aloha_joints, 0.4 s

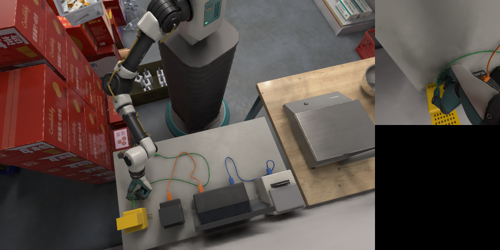R joints -9 55 81 24 -41 -92, 396 -699 891, 45 -85 -27, 27 42 -86, 1, tips 17 34 107, 19 57 108, 6 44 66, -10 42 58, -21 41 53. Torso joints 408. Base. Camera 578 -508 1844, -31 21 -93, 62 79 -3
[-0.166, 0.957, 1.410, 0.426, -0.720, -1.609, 0.01, 0.017, 0.034, 0.107, 0.019, 0.057, 0.108, 0.006, 0.044, 0.066, -0.010, 0.042, 0.058, -0.021, 0.041, 0.053, 0.408, 0.000, 0.000, 0.000]

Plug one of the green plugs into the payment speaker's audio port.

[-0.101, 0.928, 1.371, 0.436, -0.739, -1.673, 0.00, 0.018, 0.039, 0.105, 0.020, 0.054, 0.106, 0.006, 0.044, 0.066, -0.010, 0.042, 0.058, -0.021, 0.041, 0.052, 0.408, 0.000, 0.000, 0.000]
